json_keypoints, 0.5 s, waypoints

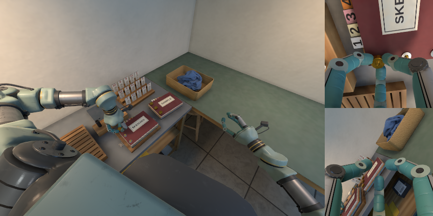R 587 -80 141, 64 77 -2, 6 -8 -99, 26, tips 0 -21 146, 18 10 146, -18 11 146. L 307 410 67, -1 -1 -100, 8 -100 1, 15, tips 0 14 146, 14 -11 145, -14 -4 146. Base. Head 28 48. Camera 94 37 647, 59 31 -75, 46 -89 0
{"right": {"points": [510.5, -171.9, 144.0, 585.5, -77.6, 164.2, 588.5, -81.4, 118.5], "thumb": [0.0, -21.0, 146.5], "index": [18.0, 10.3, 146.3], "middle": [-18.1, 11.1, 146.2]}, "left": {"points": [307.9, 411.0, 186.8, 308.4, 392.6, 66.9, 305.6, 427.3, 66.6], "thumb": [0.0, 14.3, 145.6], "index": [13.6, -10.6, 144.8], "middle": [-14.2, -4.0, 145.7]}, "base": [0.0, 0.0, 0.000], "head": [0.483, 0.844]}

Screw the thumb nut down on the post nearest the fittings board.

{"right": {"points": [510.5, -171.8, 143.9, 585.6, -77.5, 164.3, 588.6, -81.4, 118.2], "thumb": [0.0, -21.7, 145.9], "index": [18.2, 10.3, 146.2], "middle": [-18.2, 11.2, 146.2]}, "left": {"points": [308.6, 411.2, 186.4, 307.8, 400.4, 66.5, 308.4, 420.4, 66.4], "thumb": [-2.0, -5.8, 134.5], "index": [-4.4, 12.8, 127.8], "middle": [16.8, 1.0, 126.8]}, "head": [0.481, 0.844]}
